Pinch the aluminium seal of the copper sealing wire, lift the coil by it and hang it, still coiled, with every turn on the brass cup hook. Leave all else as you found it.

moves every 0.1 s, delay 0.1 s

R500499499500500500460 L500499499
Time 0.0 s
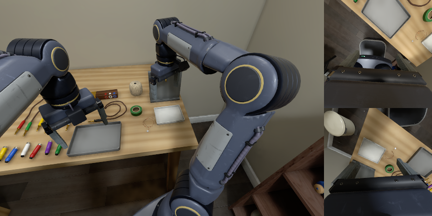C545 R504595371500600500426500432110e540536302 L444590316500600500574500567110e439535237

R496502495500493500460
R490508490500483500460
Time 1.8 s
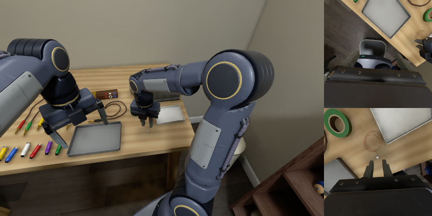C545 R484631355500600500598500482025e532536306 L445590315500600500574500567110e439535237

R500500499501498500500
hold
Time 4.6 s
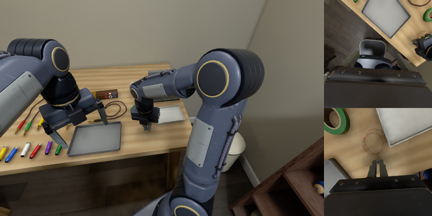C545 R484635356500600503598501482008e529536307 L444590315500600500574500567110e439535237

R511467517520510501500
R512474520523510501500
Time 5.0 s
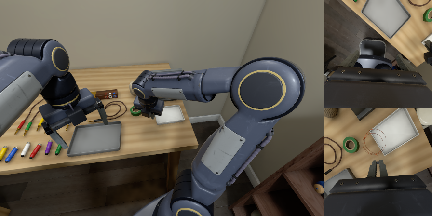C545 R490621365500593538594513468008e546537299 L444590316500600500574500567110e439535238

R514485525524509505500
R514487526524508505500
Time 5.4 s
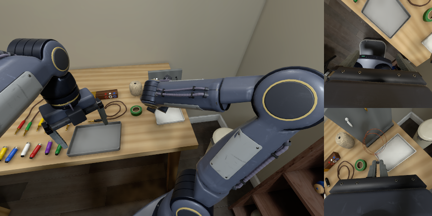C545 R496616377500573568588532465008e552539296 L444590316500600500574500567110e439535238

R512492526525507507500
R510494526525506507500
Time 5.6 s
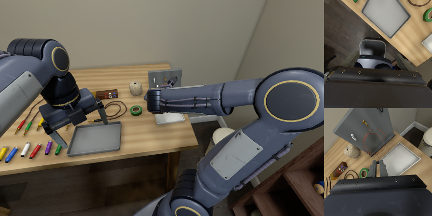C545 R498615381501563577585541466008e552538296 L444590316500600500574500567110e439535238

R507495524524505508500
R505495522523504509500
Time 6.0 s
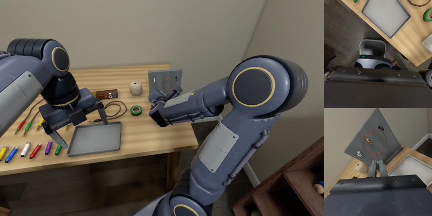C545 R501613392501534594577560477008e543536300 L444590316500600500574500567110e439535238

R498498505508501503500
R500498501503501501500
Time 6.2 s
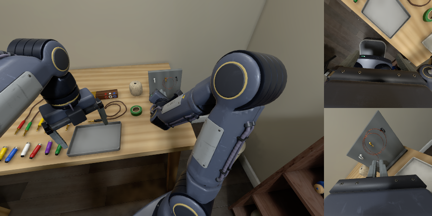C545 R501613394501525597575564483008e535536305 L444590316500600500574500568110e439535237

R500498499501500501500
R500499499
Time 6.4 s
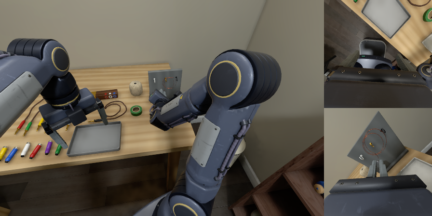C545 R501613394501524597574565483008e535536305 L445590315500600500574500567110e439535237

hold
hold
R499501505
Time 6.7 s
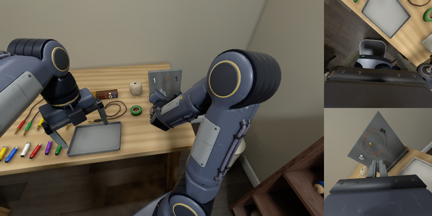C545 R501613394500524597574565483008e535536306 L444590316500600500574500567110e439535237

R498504512
R498505516
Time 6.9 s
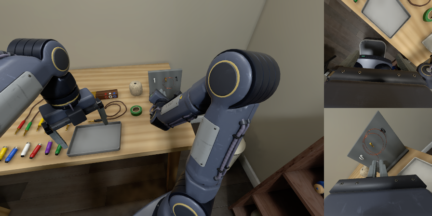C545 R500613395500524597574565483008e534536306 L444590315500600500574500567110e439535238

R498504514
R499505511
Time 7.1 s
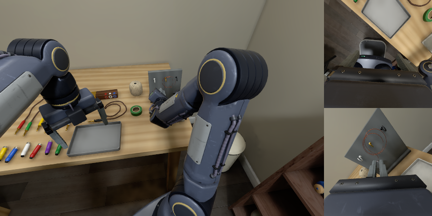C545 R500615399500524597574565483008e530536309 L444590316500600500574500567110e439535238

R499508508
R499511502
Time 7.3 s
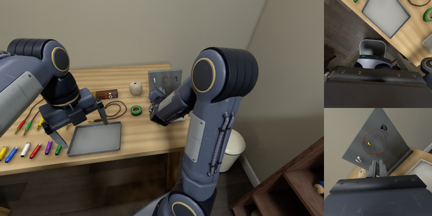C545 R500616402500524597574565483008e527537311 L444590316500600500574500567110e439535237

R500512498
R500512495
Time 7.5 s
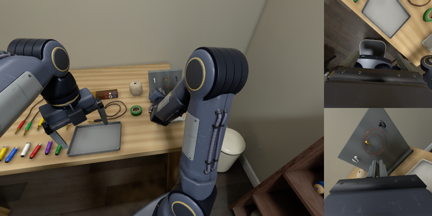C545 R500618403501524597574565483008e525538313 L444590316500600500574500567110e439535237

R501509494
R500505496
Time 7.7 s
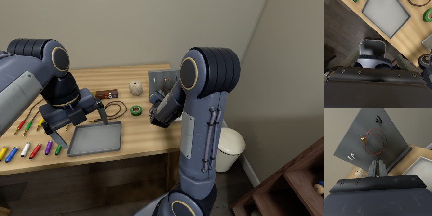C545 R500622402500524597574565483008e522539316 L445590315500600500574500567110e439535237

R500501498
hold
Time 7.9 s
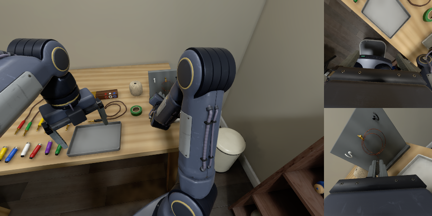C545 R500623402500524597574565483008e521539316 L445590315500600500574500567110e439535237

hold
R500499499500500500532
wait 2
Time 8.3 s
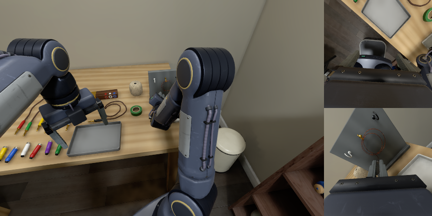C545 R500623402500524597574565483008e521539316 L444590315500600500574500567110e439535237

hold
hold
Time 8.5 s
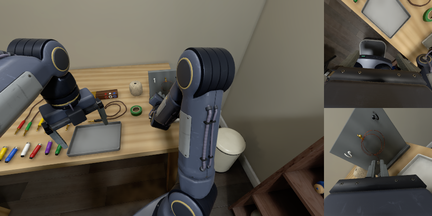C545 R500623402501524597574565483019e521539316 L444590315500600500574500567110e439535237

hold
hold
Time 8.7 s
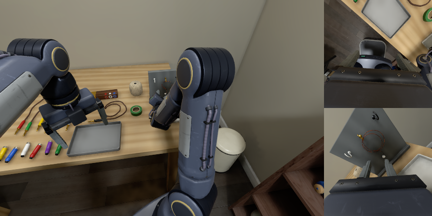C545 R500623402501524597574565483040e521539316 L444590315500600500574500567110e439535237

hold
R501498495
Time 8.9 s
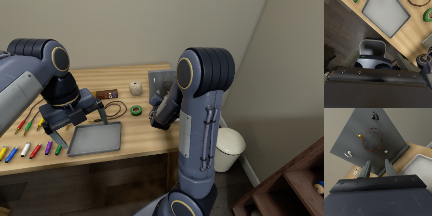C545 R500623402501524597574565483040e521539316 L444590315500600500574500567110e439535237

R502496487
R503493477
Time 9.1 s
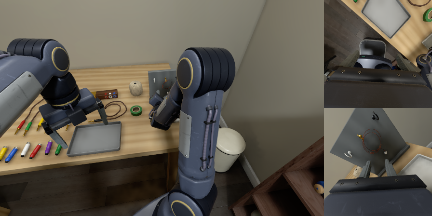C545 R500623400501524597574565483040e523538315 L444590316500600500574500567110e439535237

R504489467
R504487465
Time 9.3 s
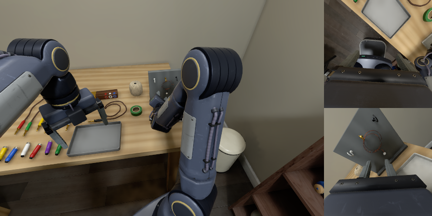C545 R500622397500524597574565483040e525538313 L445590315500600500574500567110e439535237

R504487470
R502490481
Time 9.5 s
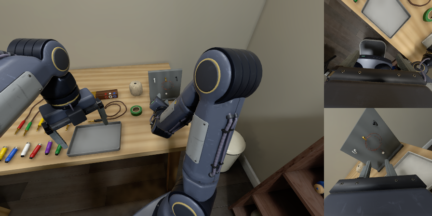C545 R501619389500524597574565483040e531536308 L445590315500600500574500567110e439535237

R501495492
hold
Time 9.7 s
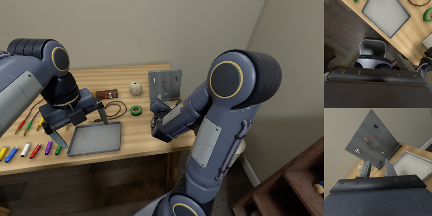C545 R502617384500524597574565483040e536536305 L444590316500600500574500567110e439535238

R500499499
hold
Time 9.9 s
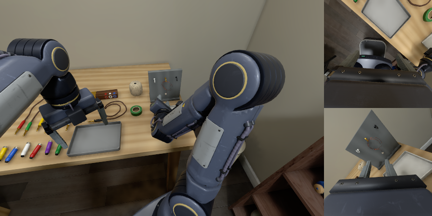C545 R502617384500525597574565483040e536536305 L444590316500600500574500567110e439535238

hold
hold
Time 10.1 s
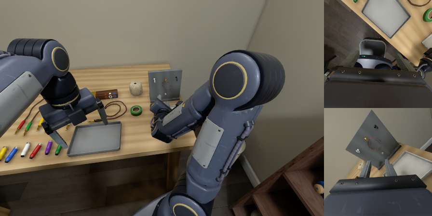C545 R502617384501524597574565483040e536536305 L444590316500600500574500567110e439535238

hold
hold
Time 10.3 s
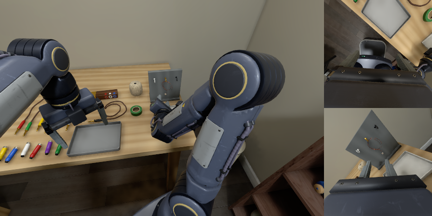C545 R502617384500524597574565483040e536536305 L444590316500600500574500567110e439535238

hold
hold
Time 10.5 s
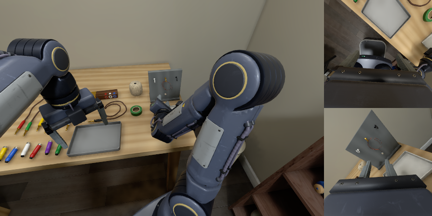C545 R502617384500524597574565483040e536536305 L444590316500600500574500567110e439535238

hold
hold
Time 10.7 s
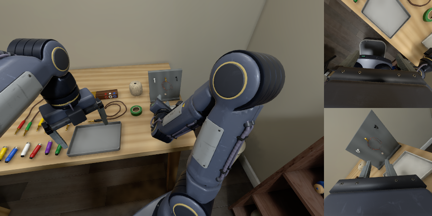C545 R502617384500524597574565483040e536536305 L444590316500600500574500567110e439535238

hold
hold
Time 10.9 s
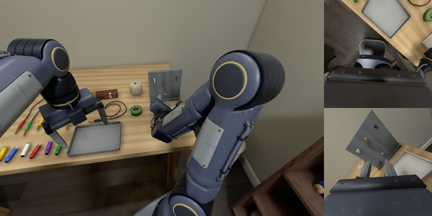C545 R502617384500524597574565483040e536536305 L444590316500600500574500567110e439535238

hold
hold
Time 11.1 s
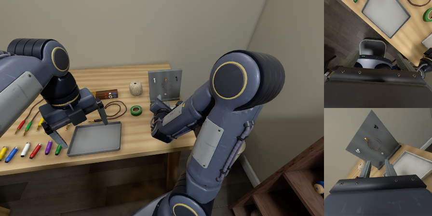C545 R502617384500524597574565483040e536536305 L444590316500600500574500567110e439535238

hold
hold
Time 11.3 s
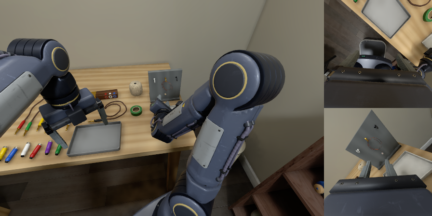C545 R502617384500524597574565483040e536536305 L444590316500600500574500567110e439535238

hold
hold
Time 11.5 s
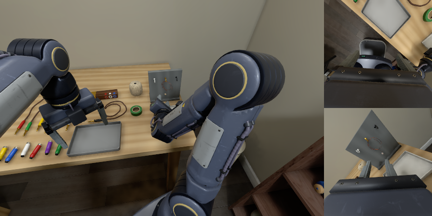C545 R502617384500524597574565483040e536536305 L444590316500600500574500567110e439535238

done
